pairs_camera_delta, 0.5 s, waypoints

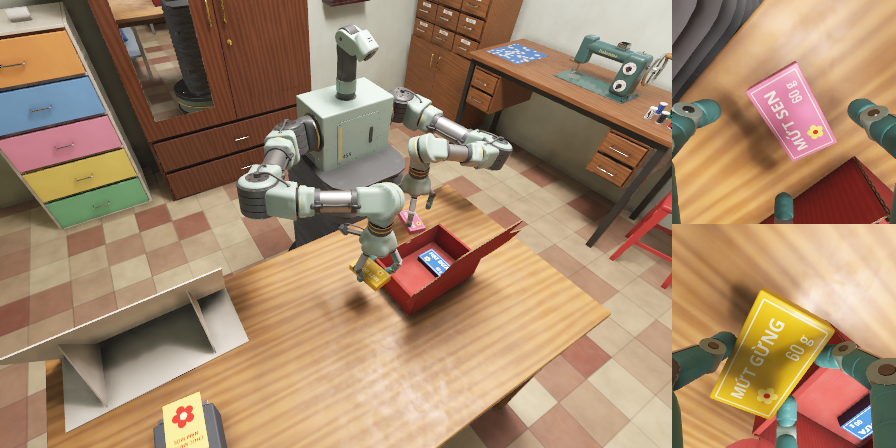R 103 116 954, -1 71 71, 76 -46 47, 63, tips 0 -50 147, 28 19 146, -29 19 146. L 248 -47 1183, 0 70 71, 95 -21 21, 112, tips 0 64 147, 55 -32 147, -55 -32 147. Base. Camera 876, 1 -70 -71

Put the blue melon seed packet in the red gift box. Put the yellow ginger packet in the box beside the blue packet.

R: position x=+133 y=+2 z=+60 rotation rx=-0.1 ry=+5.3 rz=+4.6 grip=-15 thumb thumb_x=+0 thumb_y=+13 thumb_z=-1 index index_x=+2 index_y=-6 index_z=+0 middle middle_x=+0 middle_y=-9 middle_z=-1 | L: position x=+0 y=+0 z=+1 rotation rx=-0.1 ry=+0.1 rz=+0.0 grip=+1 thumb thumb_x=+0 thumb_y=+0 thumb_z=+0 index index_x=+0 index_y=+0 index_z=+0 middle middle_x=+0 middle_y=+0 middle_z=+0 | base forward=+0 left=+0 turn_left=+0.0
